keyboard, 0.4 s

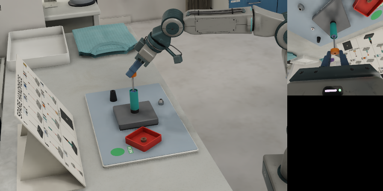R -73 659 1431, -62 77 16, -26 0 -97, 27. Base. Camera 852, -2 47 88, 100 5 0

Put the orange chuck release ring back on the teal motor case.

> d1 f34 w1 x27
